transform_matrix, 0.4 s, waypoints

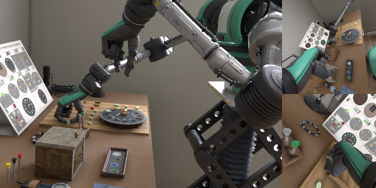R 590 -44 788, 1 0 -100, 98 18 1, 2, tips 17 33 107, 18 57 108, 7 43 74, -10 40 66, -22 39 59. L 401 231 1063, 0 0 -100, -57 82 0, 17, tips 15 -24 124, 15 -69 126, 7 -43 74, -10 -40 66, -21 -39 60. Base. Camera 386 1011 1206, -5 -97 -26, -99 3 10
right matrix: -0.183 0.983 0.011 0.590 0.983 0.183 0.004 -0.044 0.002 0.011 -1.000 0.788; gripper: 0.002; thumb: 0.017 0.033 0.107; index: 0.018 0.057 0.108; middle: 0.007 0.043 0.074; ring: -0.010 0.040 0.066; little: -0.022 0.039 0.059
left matrix: -0.822 -0.569 -0.004 0.401 -0.569 0.822 -0.004 0.231 0.006 -0.001 -1.000 1.063; gripper: 0.017; thumb: 0.015 -0.024 0.124; index: 0.015 -0.069 0.126; middle: 0.007 -0.043 0.074; ring: -0.010 -0.040 0.066; little: -0.021 -0.039 0.060
base: 0.000 0.000 0.000

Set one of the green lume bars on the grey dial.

right matrix: -0.183 0.983 0.010 0.590 0.983 0.183 0.003 -0.044 0.002 0.010 -1.000 0.813; gripper: 0.000; thumb: 0.018 0.042 0.101; index: 0.020 0.048 0.103; middle: 0.007 0.043 0.069; ring: -0.010 0.040 0.061; little: -0.021 0.039 0.056
left matrix: -0.822 -0.569 -0.005 0.402 -0.569 0.822 -0.003 0.231 0.006 0.000 -1.000 1.062; gripper: 0.018; ring: -0.010 -0.041 0.066
base: 0.000 0.000 -0.001
